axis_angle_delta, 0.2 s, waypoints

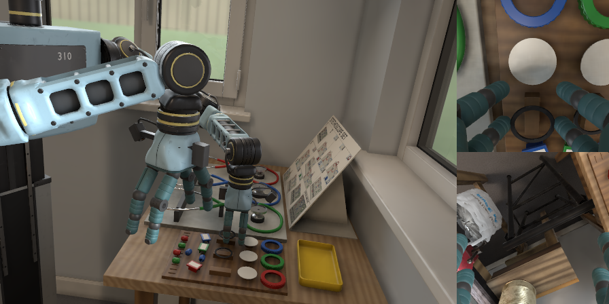R 535 -69 244, 0 0 -100, 0 100 0, 112, tips 19 -66 131, 19 66 131, -19 66 131, -19 -66 131. L 457 274 27, 0 0 -100, 47 -88 0, 40, tips 19 28 131, 19 -28 131, -19 -28 131, -19 28 131. Base. Camera 868 -474 522, -49 81 -31, 83 54 9

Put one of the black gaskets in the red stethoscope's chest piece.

right position: 0.0 0.0 0.0; rotation: 0.23 -0.97 0.03 0.1
left position: 0.0 0.0 0.3; thumb: 0.0 0.0 0.0; index: 0.0 0.1 -0.1; middle: 0.0 0.3 0.0; ring: 0.0 -0.3 0.0
base: 0.0 0.0 0.0
